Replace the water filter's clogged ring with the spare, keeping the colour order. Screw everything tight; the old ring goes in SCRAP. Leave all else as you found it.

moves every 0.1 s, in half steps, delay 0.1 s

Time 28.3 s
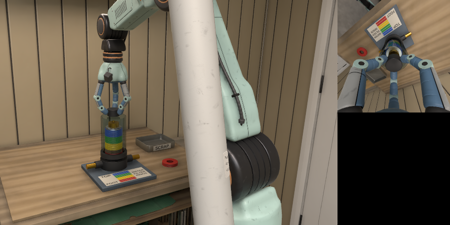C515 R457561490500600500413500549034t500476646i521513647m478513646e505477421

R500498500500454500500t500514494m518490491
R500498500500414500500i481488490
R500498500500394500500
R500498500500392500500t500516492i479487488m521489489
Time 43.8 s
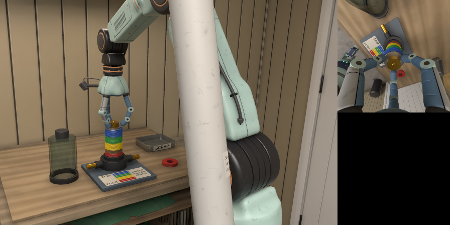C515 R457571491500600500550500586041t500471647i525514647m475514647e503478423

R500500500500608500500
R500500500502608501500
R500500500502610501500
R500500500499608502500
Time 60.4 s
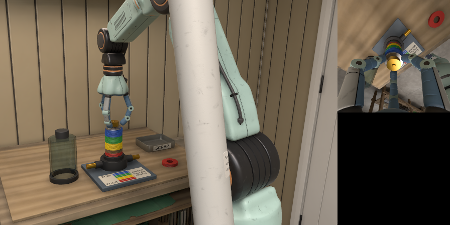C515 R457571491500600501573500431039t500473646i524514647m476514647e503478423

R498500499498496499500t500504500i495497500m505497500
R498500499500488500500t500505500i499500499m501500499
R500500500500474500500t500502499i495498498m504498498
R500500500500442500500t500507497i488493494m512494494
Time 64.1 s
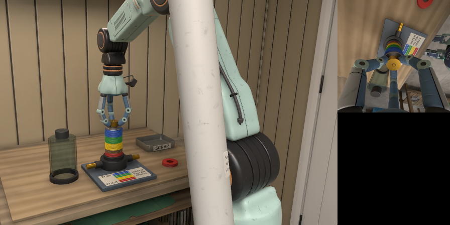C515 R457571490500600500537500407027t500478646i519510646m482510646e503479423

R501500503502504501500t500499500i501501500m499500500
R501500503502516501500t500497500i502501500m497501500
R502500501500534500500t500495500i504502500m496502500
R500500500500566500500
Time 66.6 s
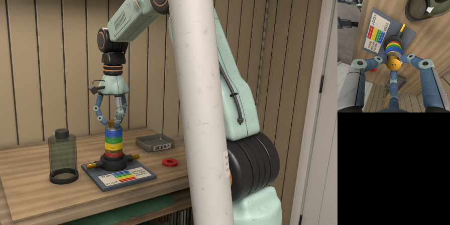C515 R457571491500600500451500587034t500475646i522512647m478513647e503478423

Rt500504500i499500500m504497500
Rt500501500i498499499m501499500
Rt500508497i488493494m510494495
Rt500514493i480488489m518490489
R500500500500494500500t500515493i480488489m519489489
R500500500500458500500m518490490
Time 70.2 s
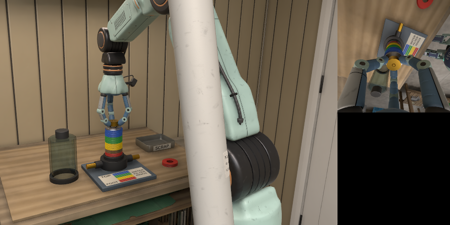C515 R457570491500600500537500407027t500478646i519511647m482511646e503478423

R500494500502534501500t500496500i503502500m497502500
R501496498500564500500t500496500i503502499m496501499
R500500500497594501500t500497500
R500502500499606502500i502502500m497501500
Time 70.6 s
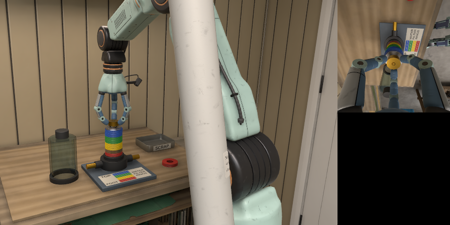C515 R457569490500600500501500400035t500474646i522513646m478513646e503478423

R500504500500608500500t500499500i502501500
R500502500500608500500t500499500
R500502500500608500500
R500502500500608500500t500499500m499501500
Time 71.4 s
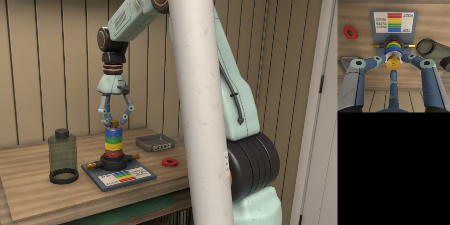C515 R457570491500600500400500505041t500472646i524514646m476514646e503478423

R500502500499610502500
R500502500499610502500
R500500500500606500500
R500500500500606500500
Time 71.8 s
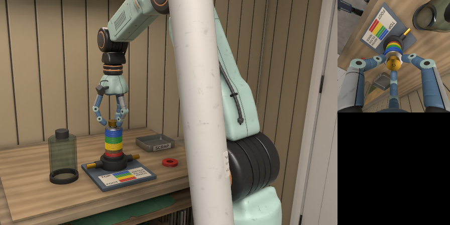C515 R457570491500600500435500576041t500472646i524514646m475514646e503478423

R500502500499600502500
R500502500499562502500
R500500500500522500500
hold
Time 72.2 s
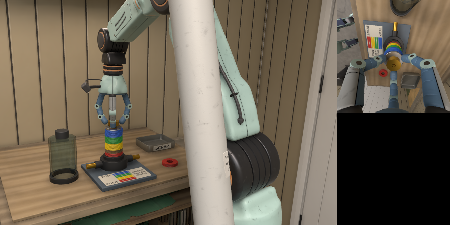C515 R457571491500600500488500599041t500472646i524514646m475514646e503478423

hold
Rt500504500i496498500m503498500
hold
Rt500504500i496498500m503498500
Rt500504500i496498500m503498500
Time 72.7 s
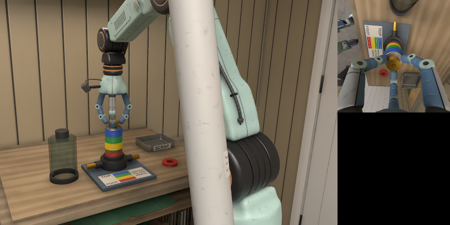C515 R457571491500600500488500599036t500475646i522513646m477513646e503478423

Rt500504500i496498500m503498500
Rt500499500i500500501m501499500
Rt500507497i491494495m509495496
Rt500515493i481489489m519489490
R500500500500494500500t500521489i474485483m526485484
R502498501500458500500t500520490m524485485
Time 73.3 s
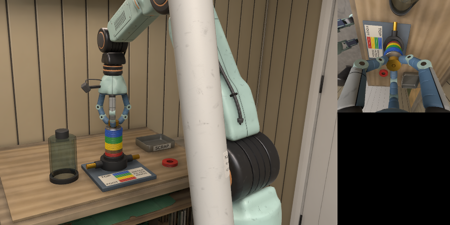C515 R457571491500600500487500599028t500478646i519510646m481512646e503478423

R502498501500420500500i475486485
R502498501501404498500m524487486
R502498501501400498500i477485485
R502498501500400500500
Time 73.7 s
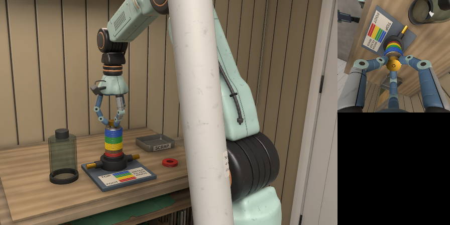C515 R457571490500600500434500575027t500478645i518511646m480510646e503478423

R502496501500400500500
R502496501500402500500
R502496501500400500500
R500496500501398498500
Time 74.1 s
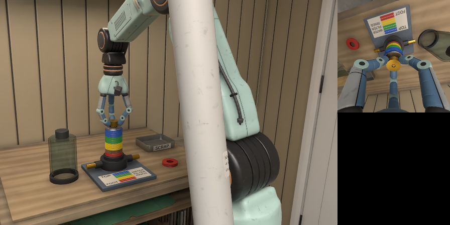C515 R457570490500600500401500511027t500479645i518511646m481511646e503478423

R500500500501398498500
R500500500500400500500
R500500500500400500500
R500498500501398498500
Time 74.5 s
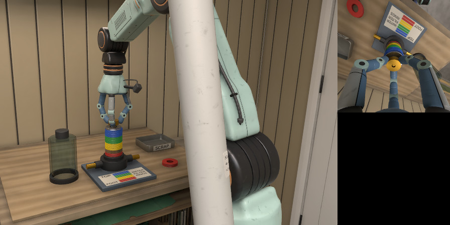C515 R457570491500600500421500439027t500478645i518511646m481511646e503478423

R500498500501400498500
R500500500500400500500
R500500500500400500500
R500498500500402500500
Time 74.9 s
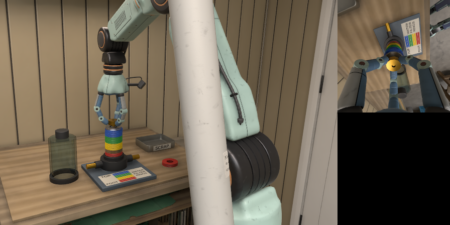C515 R457570491500600500484500401027t500478645i518511646m481511646e503478423

R500498500500406500500
R500498500500442500500
R500500500500480500500
hold
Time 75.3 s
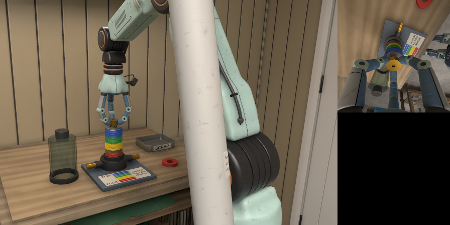C515 R457570491500600500537500407027t500478645i518511646m481511646e503478423

hold
R500478500
R500456500501502498500
R494442504
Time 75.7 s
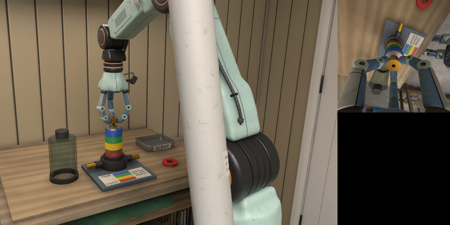C515 R457567491500600500537500407027t500478645i518511646m481511646e504478423

R483440511500502500500
R459456532500500500500
R433480551500498500500
R419510561
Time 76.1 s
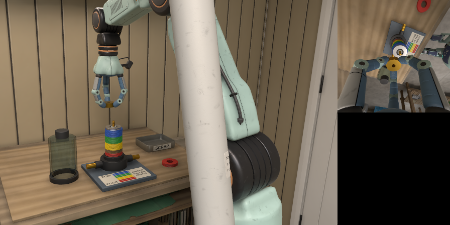C515 R451556495500600500537500407027t500478645i518511646m481511646e502479424

R419536561500498500500i477485485m525488485
R433562553
R447580543
R459596532
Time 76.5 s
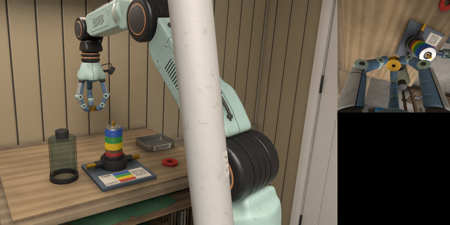C515 R435565507501600500538500407027t500478645i518510646m481511645e490493439

R471604524501502503500
R482606515501504503500
R488608511500504500500
R492604506500504500500
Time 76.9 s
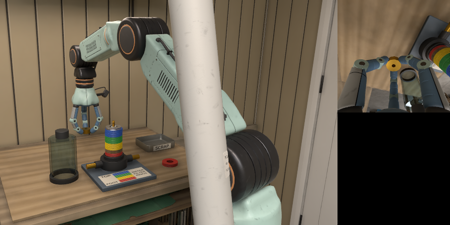C515 R429588512500600500536500407027t500478645i518510646m481511645e483505446

R494592504502504501500
R500568500502504501500
R500546500501504503500
R500530500
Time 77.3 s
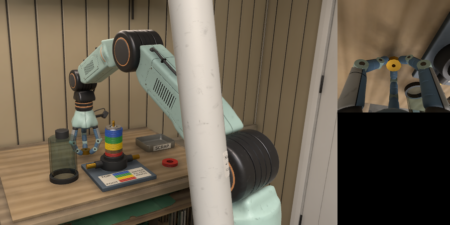C515 R428606513500600500533500406027t500478645i518510646m481511645e480512450

R500518500500502500500
R500508500
Rm524486486
hold
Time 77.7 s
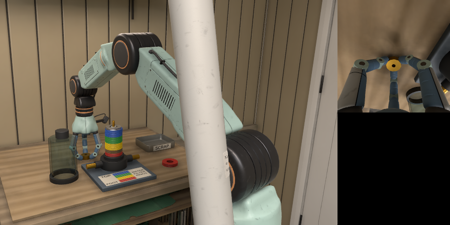C515 R428610513500600500532500405027t500478645i518510646m481511645e479514451

hold
Rt500510496i488492494m513493494
R500498500t500501500i499500500m501500500
R500496500t500498500i502501500m498501500
R500494500t500496500i503502500m497502500
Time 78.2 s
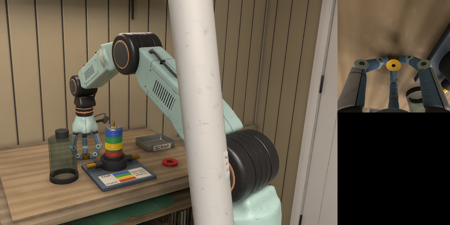C515 R428609513500600500532500405030t500477646i519511646m480512646e479514451

R500480500t500489500i510505500m491505500
R500462500t500482500i517510500m484509500
R503436499i514508500m487508500
R503416497t500492500m492505500
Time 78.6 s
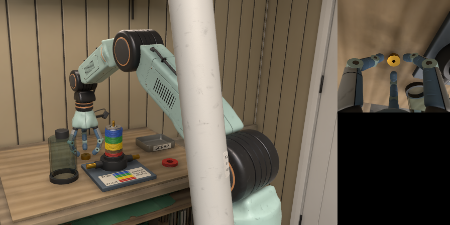C515 R428603513500600500532500405057t500463646i531518646m469518646e480512450

R506406494i503502500
R512406489
R520404486
R526408480
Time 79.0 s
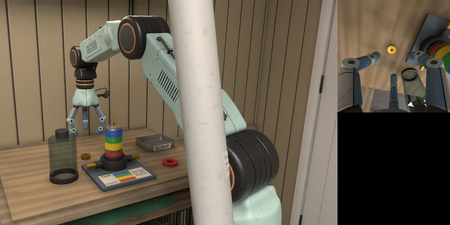C515 R430583511500600500532501405067t500458646i536521646m464521646e483504446

R538416471498502499500
R550426460498504499500
R563444452500506500500
R572460445500506500500
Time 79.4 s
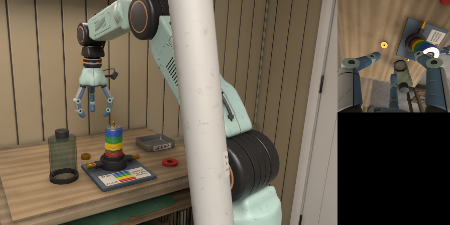C515 R439566504499600500530500405067t500458646i536521646m464521646e491492438

R576482442499506497500
R570500446499506497500
R547514463498506499500
R526522480
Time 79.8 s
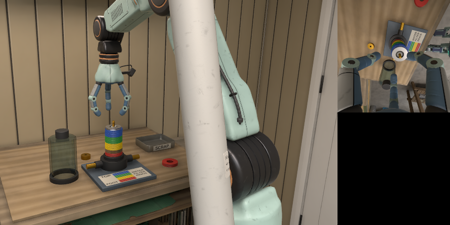C515 R455563492500600501526501403067t500458646i536521646m464521646e502479424

R509516493
R503506499
R500502500
hold
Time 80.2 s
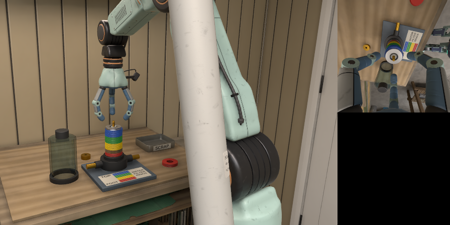C515 R457565491500600500525500403067t500458646i536521646m464521646e504478422

hold
hold
R500522500
R499548502
R499572502
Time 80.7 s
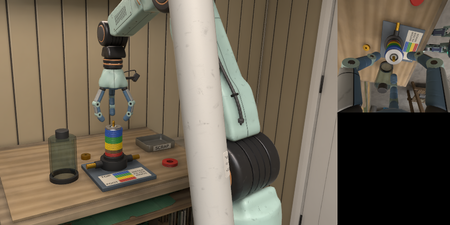C515 R457567491500600500525500403067t500458646i536521646m464521646e504478423

R500584500
R501580498
R500560500502502501500
R500542500
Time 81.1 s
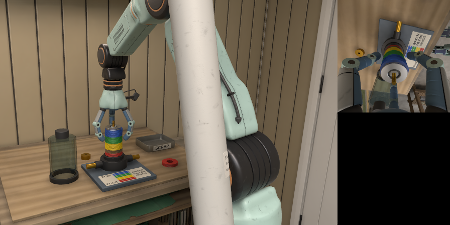C515 R457584491500600500525500403067t500458646i536521646m464521646e500481427

R500526500
hold
R500504500
hold
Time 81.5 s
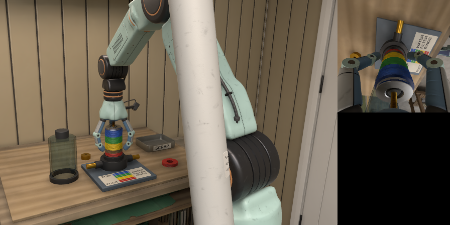C515 R457590491500600500524500403067t500458646i536521646m464521646e499483429

hold
Rt500504500i496498500m504498500
hold
Rt500504500
Rt500504500i496498500m504498500
Rt500504500i496498500m504498500
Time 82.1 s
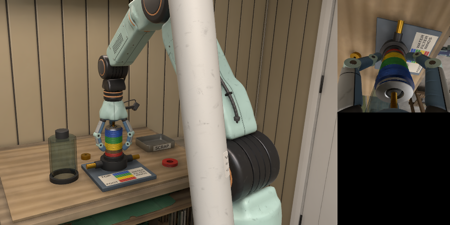C515 R457590491500600500524500403060t500462646i533519646m467519646e499483429

Rt500504500i496498500m504498500
Rt500504500i496498500m503498500
Rt500499500i499499500m503498500
Rt500503499i495497499m505497499
Rt500509497i489493496m511493496
R500498500t500514496i483490494m516491494
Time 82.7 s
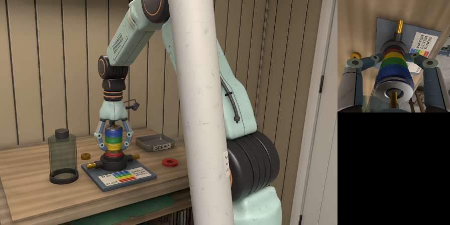C515 R457590491500600500524500403051t500466646i529517647m471517646e499483429

R500480500
R500460500
R500442500m515491494
R500428500
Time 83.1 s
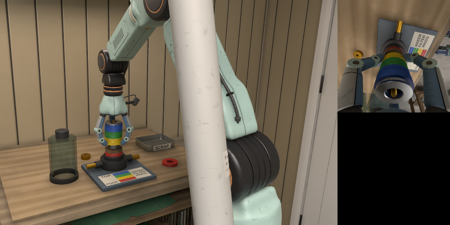C515 R457585491500600500524500403049t500467646i528516646m472517646e500482428

R500420500498498499500
R500422500
R502424501
R508426503500502500500
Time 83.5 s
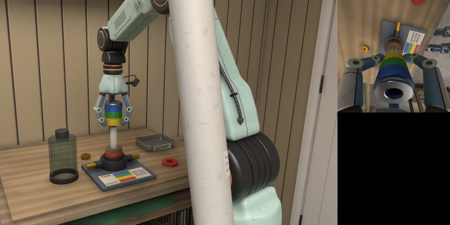C515 R457568491500600500525500403049t500467646i528516646m472517646e503478423

R533440509500510500500
R561458519500516500500
R582478527501522498500
R589494529501526498500
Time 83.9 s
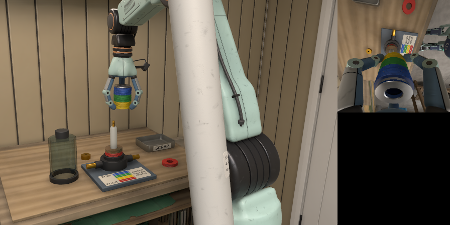C515 R466557494500600500516500401049t500467646i528516646m472517646e507476420

R591506530500526500500
R592516533500526500500
R589528529501526498500
R582538527501524498500
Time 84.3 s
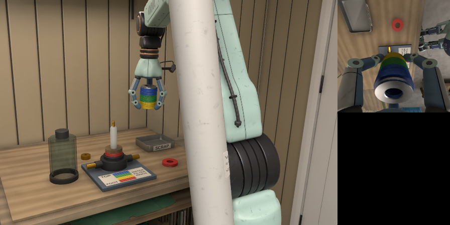C515 R486559500499600500496500400049t500467646i528516646m472517646e512474420

R572556523501522498500
R560570521500518500500
R542576515500512500500
R525578509501508498500
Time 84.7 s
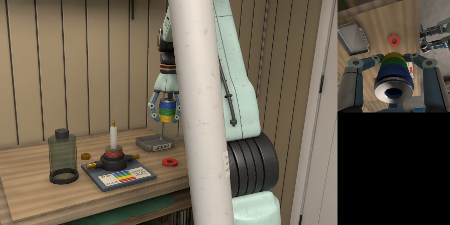C515 R501572505499600500481500402049t500467646i528516646m472517646e514476425

R511560504501506498500
R504540501m514490494
R502520501
hold
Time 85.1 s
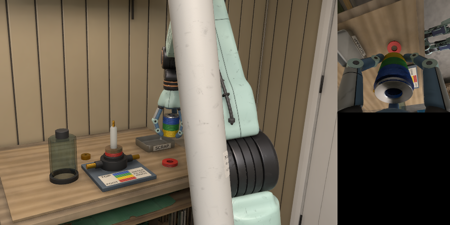C515 R503584506500600500478500403049t500467646i528516646m472516646e514479431

hold
hold
R498500499
hold
hold
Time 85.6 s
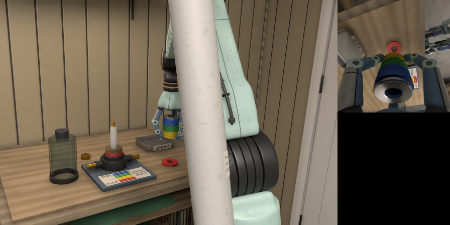C515 R503584506500600500478500403049t500467646i528516646m472516646e514479431

hold
R502516501
R501534498
R501554498500502500500
R501566498
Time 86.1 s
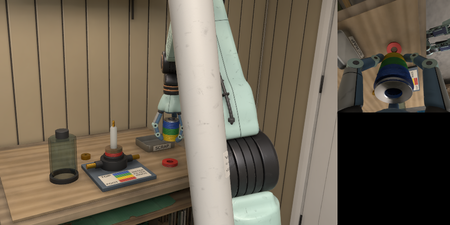C515 R503588506500600500478500403049t500467646i528516646m472516646e513480433

R501568498500502500500
R501562498500502500500
R501544498
R500528500502502501500
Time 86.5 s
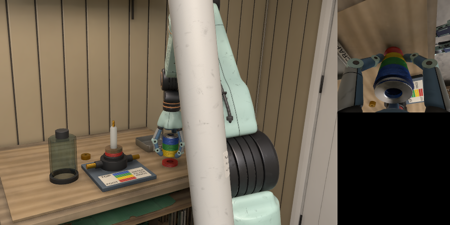C515 R503602506500600500476500403049t500467646i528516646m472516646e512484440

R500518500
R500514500
R500508500i486490494
hold
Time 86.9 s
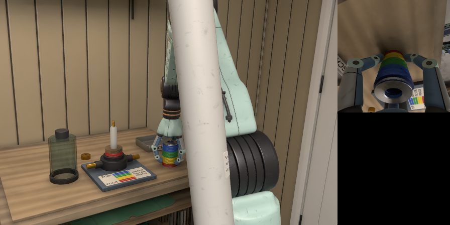C515 R503607506500600500475500403049t500467646i528516646m472516646e511486442

hold
Rt500506498i493495498m508496498
R500500500t500501500i500501500m501500500
R500498500t500498500i502501500m498501500
R500494500t500496500i503502500m496502500
R500480500t500492500i507504500m493504500
R500462500498498499500
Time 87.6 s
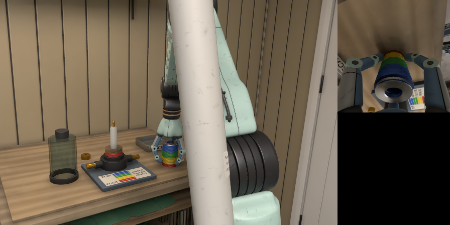C515 R503607506500600500475501403054t500464646i530518646m470517646e511486442

R500436500t500496500
R500414500500498500500
R498402499500496500500
R495404496500496500500
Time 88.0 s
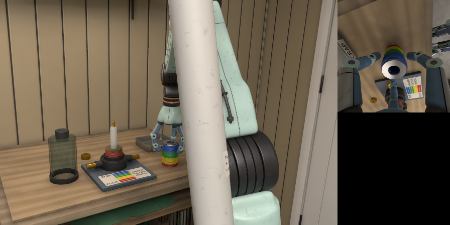C515 R503594506500600500476500403067t500458646i536521646m464521646e513481435

R481408493500492500500
R465410490500488500500
R445424483498484499500
R428438477498478499500
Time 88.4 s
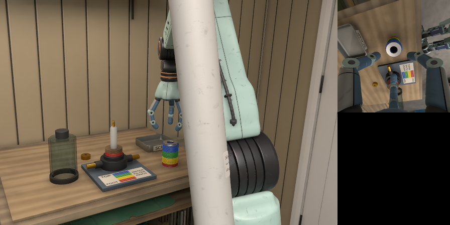C515 R499574504500600501482501402067t500458646i536521646m464521646e514476426

R416456473500474500500
R409468470500474500500
R404482471499472502500
R401492469497472501500
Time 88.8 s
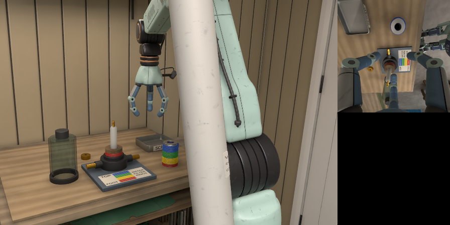C515 R482563498501600501500501400067t500458646i536521646m464521646e511475421

R406500471497474501500
R413506471499476502500
R441516481499484502500
R467522491499490502500
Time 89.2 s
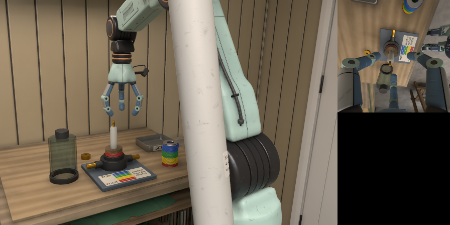C515 R461562492501600500520500402068t500458646i536521646m464521646e506477421

R487516495
hold
R500502500
hold
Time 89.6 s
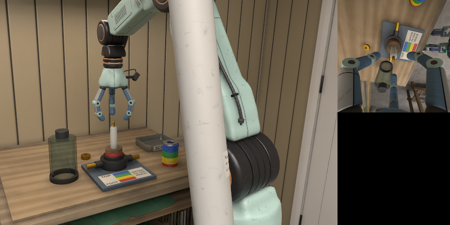C515 R457565490500600500525500403068t500458646i536521646m464521646e504478422

hold
hold
R500516500
R500536500
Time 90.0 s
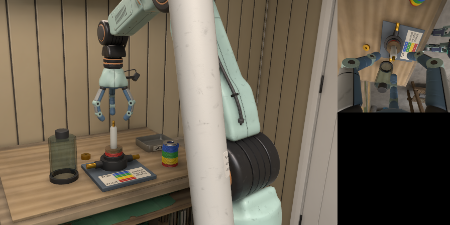C515 R457566491500600500525500403068t500458646i536521646m464521646e504478422

R498558499
R500572500
R500578500
R500572500
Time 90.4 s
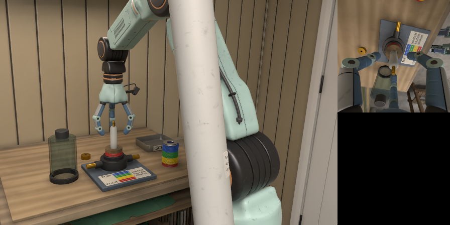C515 R457579491500600499524499403068t500458646i536521646m464521646e502480425

R500560500
R500540500
R500528500
R500520500
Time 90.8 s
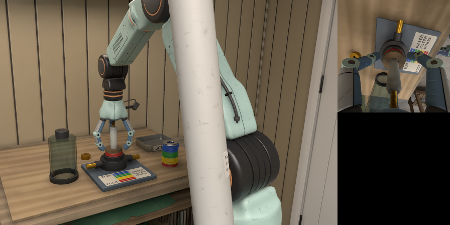C515 R457591490500600500524500403068t500458646i536521646m464521646e499483429

hold
R500502500
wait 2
Rt500504500i496498500m504498500
hold
